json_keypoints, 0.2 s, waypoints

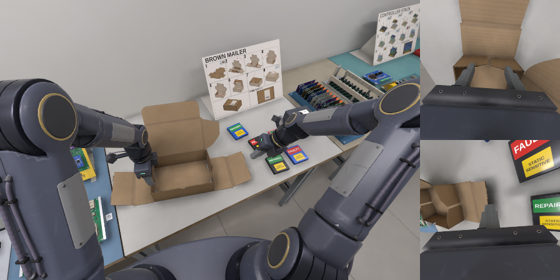R 453 -265 872, 14 48 -86, -2 -87 -49, 0. L 437 140 883, 1 0 -100, 100 1 1, 63. Base. Head -10 52. Camera 44 -15 1544, 61 -11 -79, -17 -98 0
{"right": {"points": [436.0, -323.2, 975.6, 453.2, -256.5, 876.9, 452.8, -273.9, 867.0]}, "left": {"points": [435.0, 139.6, 1003.4, 478.0, 140.6, 883.9, 395.1, 139.7, 882.8]}, "base": [0.0, 0.0, 0.000], "head": [-0.175, 0.906]}

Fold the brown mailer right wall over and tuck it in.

{"right": {"points": [440.5, -325.3, 950.3, 457.2, -256.6, 852.8, 458.9, -274.0, 842.9]}, "left": {"points": [434.8, 139.8, 990.1, 477.8, 140.5, 870.1, 391.8, 139.7, 870.1]}, "base": [-0.1, 0.1, 0.000], "head": [-0.177, 0.907]}
